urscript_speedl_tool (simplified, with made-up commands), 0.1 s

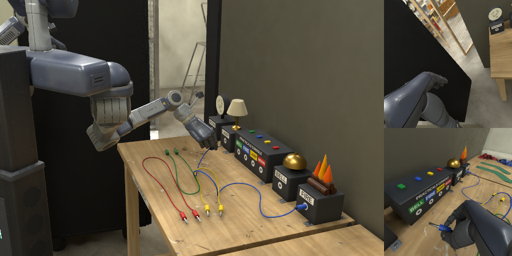R 93 601 1501, 39 87 30, 58 1 -81, 3, tips 15 34 124, 15 59 126, 7 45 64, -10 43 57, -21 42 52. L -541 333 1673, 0 100 0, -51 0 -86, 96, tips 15 12 123, 21 -106 124, 4 -106 125, -13 -107 122, -28 -104 102. Base. Camera 676, 1 33 94, 100 -2 0

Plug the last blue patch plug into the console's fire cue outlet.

right: speedl(in_tool([-0.003, 0.160, 0.019, -0.24, 0.02, 0.55]), a=5)
right: rq_move(255)
right: set_thumb([0.000, 0.000, 0.000])
right: set_index([0.000, 0.000, 0.000])
right: set_middle([0.000, 0.000, 0.000])
right: set_ring([0.000, 0.000, 0.000])
right: set_little([0.000, 0.000, 0.000])
left: speedl(in_tool([0.000, 0.000, 0.000, 0.00, 0.00, 0.00]), a=5)
left: rq_move(0)
left: set_thumb([0.000, 0.000, 0.000])
left: set_index([0.000, 0.000, 0.000])
left: set_middle([0.000, 0.000, 0.000])
left: set_ring([0.000, 0.000, 0.000])
left: set_little([0.000, 0.000, 0.000])
set_base([0.000, 0.000, 0.00])
